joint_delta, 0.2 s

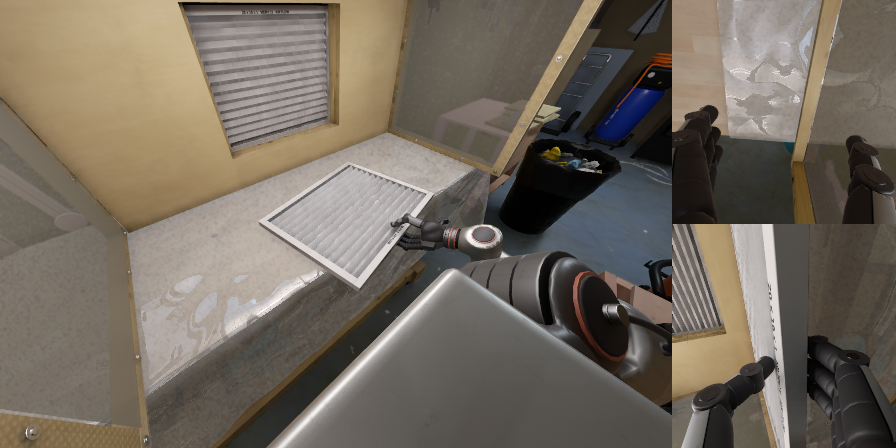R joints 125 147 -139 115 -63 31 -73, 371 -515 15, 91 23 -35, -34 -9 -94, 16, tips 0 -19 144, 23 15 146, 0 15 146, -23 15 146. L joints 120 40 -107 78 -68 98 -55, 582 261 270, 0 0 -100, 0 -100 0, 126, tips 0 76 145, 23 -74 147, 0 -74 147, -23 -74 147. Torso joints 665. Camera 113 -53 519, 55 -46 -70, -64 -77 0

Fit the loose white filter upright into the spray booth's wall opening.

R475479510516513479513485t500520491i500488496m500488496r500488496
